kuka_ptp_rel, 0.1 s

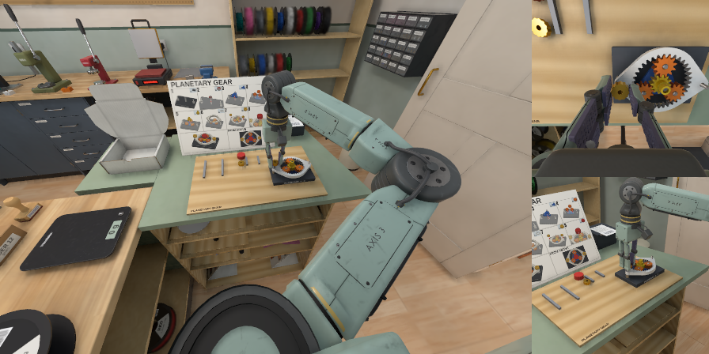R joints 70 103 -79 96 -75 99 -146, 706 -177 86, 0 0 -100, -9 -100 0, 24. Torso joints 618. Camera 235 -21 491, 69 -18 -70, -25 -97 0

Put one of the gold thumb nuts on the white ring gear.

PTP_REL {A1 -0.03, A2 -0.14, A3 -0.16, A4 0.09, A5 -0.15, A6 -0.16, A7 0.06}
GRIP(18.8)
